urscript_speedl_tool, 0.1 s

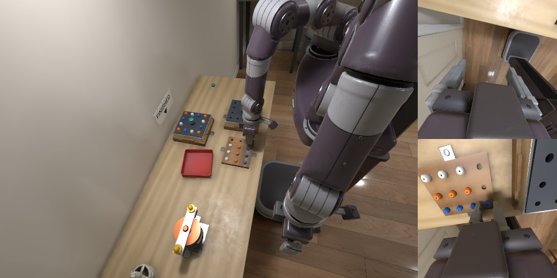R 90 755 539, -1 100 0, 29 0 96, 27. L 128 555 122, -1 100 -1, 28 1 96, 94. Base. Camera 800, -10 80 59, 99 12 0

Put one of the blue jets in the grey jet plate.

speedl(in_tool([0.000, 0.000, 0.050, 0.00, 0.00, 0.00]), a=5) # right
rq_move(183) # right
speedl(in_tool([0.000, 0.000, 0.000, 0.00, 0.00, 0.00]), a=5) # left
rq_move(0) # left
set_base([0.000, 0.000, 0.00])
